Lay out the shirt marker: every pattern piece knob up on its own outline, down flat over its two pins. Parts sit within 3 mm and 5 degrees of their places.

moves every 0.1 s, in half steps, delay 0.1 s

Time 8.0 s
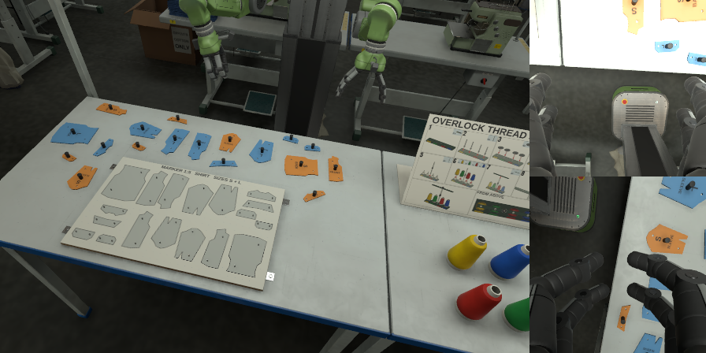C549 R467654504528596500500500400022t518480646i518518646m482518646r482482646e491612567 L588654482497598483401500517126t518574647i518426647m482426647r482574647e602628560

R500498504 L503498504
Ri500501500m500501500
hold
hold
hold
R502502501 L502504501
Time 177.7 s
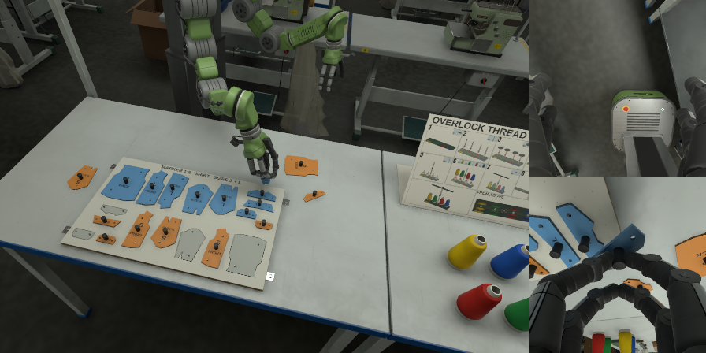C549 R506689413536591479553499585006t518491646i518513646m482506645r482495645e459666490 L581687556515598490447500415126t518574647i518426647m482426647r482574647e515664597

R390498425497556501500
R388498429497556501500
R386496433499556502500
R384496436499554502500
R382498442497554501500
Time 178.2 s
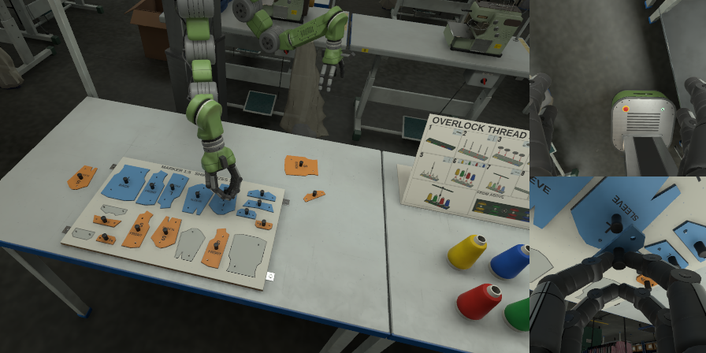C549 R475688392521591463588499547006t518491646i518513646m482506645r482495645e452665483 L581687556515598490447500415126t518574647i518426647m482426647r482574647e515664597

R380498445497554501500
R378498449499556502500
R376496452499556502500
R376496457499554502500
R375496460499554502500
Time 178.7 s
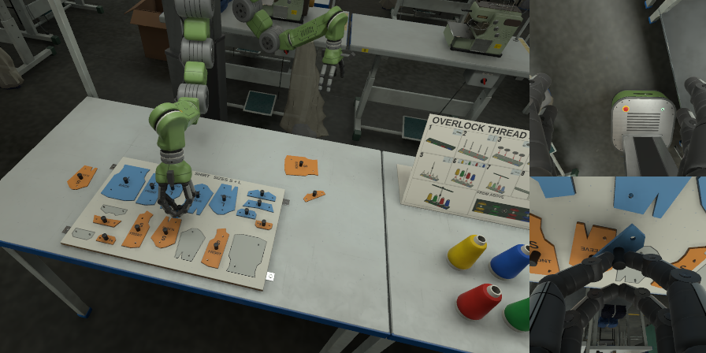C549 R441688377500590457600499497006t518491646i518513646m482506645r482495645e444661474 L581687556515598490447500415126t518574647i518426647m482426647r482574647e515664597

R372496466497556501500
R370496469496556503500
R370496474498556504500
R370496478499556502500
R372500484499556502500
